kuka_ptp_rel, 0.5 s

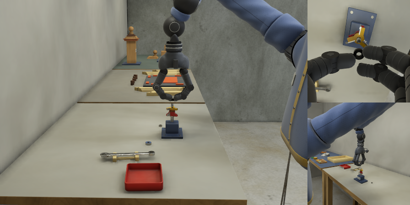R joints 129 27 -112 126 -67 26 -7, 573 -51 142, 0 0 -100, -96 -26 0, 6, tips 0 -17 159, 15 15 161, -15 8 159. Torso joints 563. Base. Camera 448 1229 440, 15 -96 -23, -99 -15 -1

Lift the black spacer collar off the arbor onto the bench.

PTP_REL {A1 -7.80, A2 -8.59, A3 -1.74, A4 0.38, A5 4.61, A6 -9.86, A7 -4.91}
GRIP(0.0)
SET_torso({t1 1.0})
